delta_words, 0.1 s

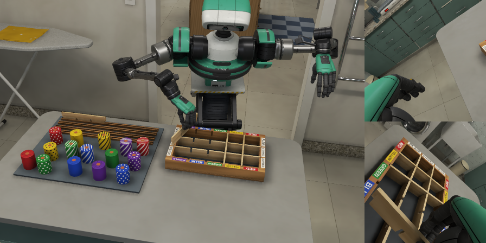R 35 916 1359, -5 99 -11, 95 1 -33, 1, tips 16 39 124, 21 55 126, 4 54 125, -12 51 122, -28 51 109. L 576 764 1430, 0 100 0, 0 0 100, 96, tips 15 12 123, 21 -106 124, 4 -106 125, -13 -107 122, -28 -104 102. Base. Camera 1057, 1 55 83, 100 -2 0

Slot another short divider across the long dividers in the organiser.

R right 55 up 1 near 12 ccw 8 close 1t501517494i500489496m500498499r500497499l500500500 L right 0 tipaway 0 B500500500
